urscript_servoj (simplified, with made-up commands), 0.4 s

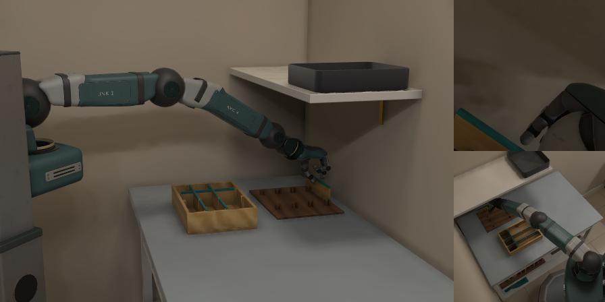R joints 34 81 41 1 15, 773 -450 865, 38 -7 -92, 66 -68 32, 6, tips 15 32 125, 16 62 126, 6 44 74. Torso joints 673. Base. Camera -907 -1031 1350, 86 46 -22, 47 -88 0
servoj([0.5907, 1.4137, 0.7122, 0.0172, 0.2538])
rq_move(238)
set_thumb([0.015, 0.032, 0.125])
set_index([0.016, 0.062, 0.126])
set_middle([0.006, 0.044, 0.074])
set_torso([0.673])
set_base([0.000, 0.000, 0.0000])

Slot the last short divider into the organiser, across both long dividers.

servoj([0.5900, 1.4533, 0.6772, 0.0108, 0.2543])
set_index([0.015, 0.062, 0.126])
set_base([0.000, 0.000, -0.0002])
